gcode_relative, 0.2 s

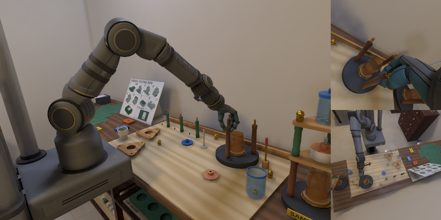R 555 -198 168, 2 0 -100, 89 -46 2, 12, tips 12 27 105, 17 51 105, 3 51 105. Base. Camera -94 -618 492, 60 74 -30, 76 -65 -8

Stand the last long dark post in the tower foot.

G91 G1 X0.2 Y0.1 Z-5.2 A0.0 B0.0 C0.0 S0.4
